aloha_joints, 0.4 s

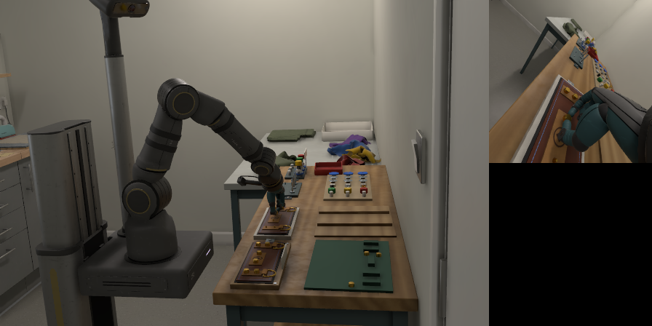R joints 5 16 40 124 43 21 -81, 351 287 24, 0 0 -100, 25 97 0, 3, tips 15 27 90, 15 49 92, 5 37 57. Torso joints 526. Base. Camera 585 -1309 546, -19 96 -22, 98 19 -6
[0.081, 0.286, 0.703, 2.160, 0.756, 0.361, -1.420, 0.04, 0.015, 0.027, 0.090, 0.015, 0.049, 0.092, 0.005, 0.037, 0.057, 0.526, 0.000, 0.000, 0.000]

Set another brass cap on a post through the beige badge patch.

[0.071, 0.301, 0.698, 2.153, 0.747, 0.350, -1.413, 0.00, 0.015, 0.030, 0.090, 0.015, 0.046, 0.091, 0.005, 0.037, 0.057, 0.526, 0.000, 0.000, 0.000]
